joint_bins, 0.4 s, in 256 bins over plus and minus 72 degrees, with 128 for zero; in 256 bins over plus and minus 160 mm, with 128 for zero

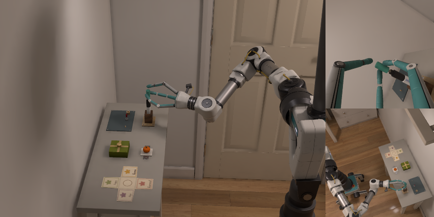R joints 76 80 -107 123 -33 -74 -61, 642 -450 168, 92 -39 0, 1 2 -100, 27, tips 0 -29 200, 13 8 200, -14 8 200. Torso joints 288. Base. Camera 502 1375 1301, 3 -83 -56, -100 -4 0

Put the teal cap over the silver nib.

127 127 128 127 127 128 129 18 128 128 128 128 128 128 128 128 128 128 128 128 128
